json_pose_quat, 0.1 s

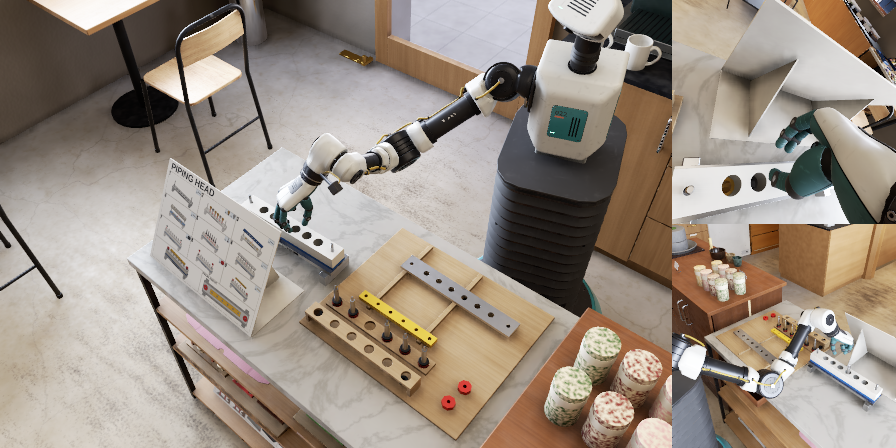R 534 -576 951, 0 0 -100, 69 -72 0, 28, tips 15 28 124, 23 69 125, 6 71 125, -10 40 66, -21 39 59. Base. Camera 1520 45 2160, -61 -32 -73, -40 91 -6
{"arm": {"position": [0.534, -0.576, 0.951], "rotation": [0.002, -0.927, -0.374, -0.001], "gripper": 0.028, "thumb": [0.015, 0.028, 0.124], "index": [0.023, 0.069, 0.125], "middle": [0.006, 0.071, 0.125], "ring": [-0.010, 0.040, 0.066], "little": [-0.021, 0.039, 0.059]}, "base": [0.000, 0.000, 0.000]}

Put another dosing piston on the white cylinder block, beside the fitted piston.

{"arm": {"position": [0.563, -0.527, 0.945], "rotation": [0.003, -0.927, -0.375, 0.000], "gripper": 0.026, "thumb": [0.015, 0.026, 0.124], "index": [0.023, 0.068, 0.125], "middle": [0.006, 0.070, 0.125], "ring": [-0.010, 0.041, 0.066], "little": [-0.021, 0.039, 0.060]}}
